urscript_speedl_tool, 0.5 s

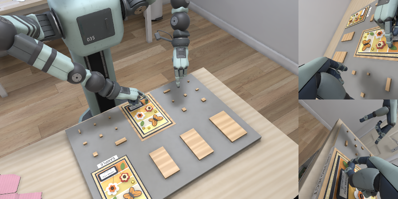R -93 685 618, 14 99 3, 97 -14 18, 0, tips 27 66 79, 24 92 102, 5 34 54, -8 31 49. L 77 605 683, 0 100 0, -1 0 100, 60, tips 13 10 103, 12 -87 104, 6 -36 62, -8 -34 55. Base. Camera 1516, -4 73 68, 100 5 0

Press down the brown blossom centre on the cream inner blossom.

speedl(in_tool([-0.067, 0.004, 0.001, 0.00, 0.00, 0.00]), a=5) # right
rq_move(255) # right
set_thumb([0.000, 0.000, 0.000]) # right
set_index([0.000, 0.002, -0.001]) # right
set_middle([0.000, 0.000, 0.000]) # right
set_ring([0.000, 0.000, 0.000]) # right
speedl(in_tool([0.000, -0.001, 0.000, 0.00, 0.00, 0.00]), a=5) # left
rq_move(67) # left
set_thumb([0.000, 0.000, 0.000]) # left
set_index([0.000, 0.000, 0.000]) # left
set_middle([0.000, 0.000, 0.000]) # left
set_ring([0.000, 0.000, 0.000]) # left
set_base([0.000, 0.000, 0.000])
